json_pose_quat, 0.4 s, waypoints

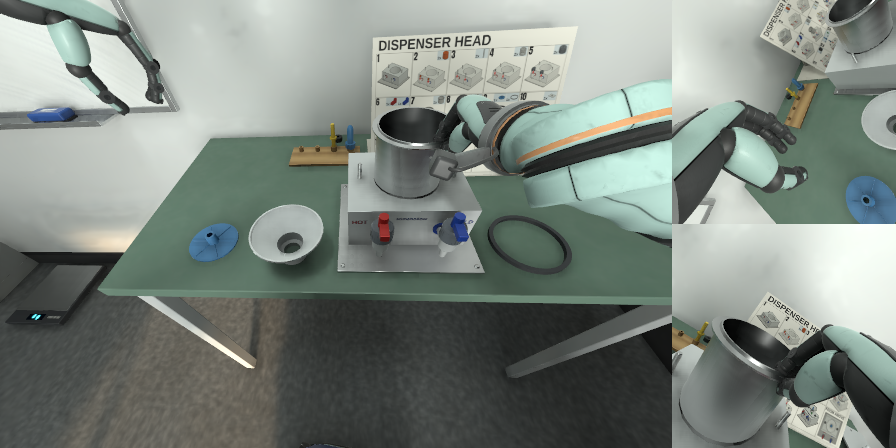R 593 -76 197, 49 25 -83, 87 -4 50, 0, tips 3 37 102, 18 39 104, 5 44 105. L 529 312 286, 0 0 -100, -91 42 0, 26, tips 12 -20 104, 21 -58 106, 5 -59 106. Base. Camera 258 15 392, 65 14 -75, 15 -99 -5
{"right": {"position": [0.593, -0.076, 0.197], "rotation": [0.095, 0.667, 0.688, 0.271], "gripper": 0.000, "thumb": [0.003, 0.037, 0.102], "index": [0.018, 0.039, 0.104], "middle": [0.005, 0.044, 0.105]}, "left": {"position": [0.529, 0.312, 0.286], "rotation": [0.000, -0.540, 0.842, 0.000], "gripper": 0.026, "thumb": [0.012, -0.020, 0.104], "index": [0.021, -0.058, 0.106], "middle": [0.005, -0.059, 0.106]}, "base": [0.000, 0.000, 0.000]}

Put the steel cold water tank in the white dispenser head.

{"right": {"position": [0.593, -0.076, 0.191], "rotation": [0.095, 0.666, 0.687, 0.273], "thumb": [0.026, 0.060, 0.089], "index": [0.016, 0.029, 0.099], "middle": [0.004, 0.025, 0.091]}, "left": {"rotation": [0.001, -0.540, 0.842, 0.000]}}
